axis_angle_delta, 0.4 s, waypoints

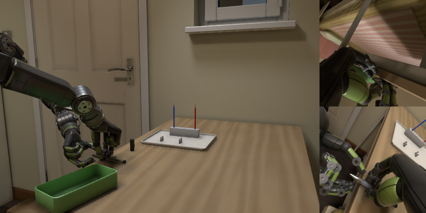R 522 111 14, -1 1 -100, 18 98 1, 6, tips 16 35 124, 24 57 124, 7 56 125, -10 43 56, -22 42 51. L 481 118 8, 97 -23 0, 17 76 62, 24, tips 15 -27 124, 24 -66 125, 6 -66 125, -10 -40 66, -22 -39 60. Base. Camera 929 -666 317, -27 95 -17, 96 27 -2

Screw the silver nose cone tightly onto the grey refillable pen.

right position: -0.2 -0.2 -1.1; rotation: -0.21 0.41 0.88 0.8; gripper: 0.0; thumb: 0.3 3.0 -1.3; index: -0.3 -1.3 -0.5; middle: -0.2 -1.4 -0.7; ring: 0.0 0.0 0.0; little: 0.0 0.0 0.0
left position: 0.1 0.1 -0.3; rotation: -0.98 0.21 -0.01 45.9; gripper: 2.4; thumb: 0.0 0.0 0.0; middle: 0.0 0.0 0.0; ring: 0.0 0.0 0.0; little: 0.0 0.0 0.0
base: 0.0 0.0 0.0
